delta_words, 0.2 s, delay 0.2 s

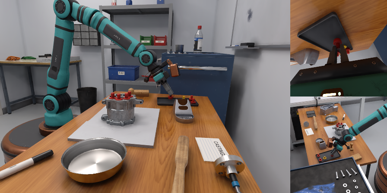R 142 236 938, 56 81 -16, 28 0 96, 11. Camera 287, 0 27 96, 100 -1 0

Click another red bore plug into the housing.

R left 46 up 90 near 54 cw 3 close 11
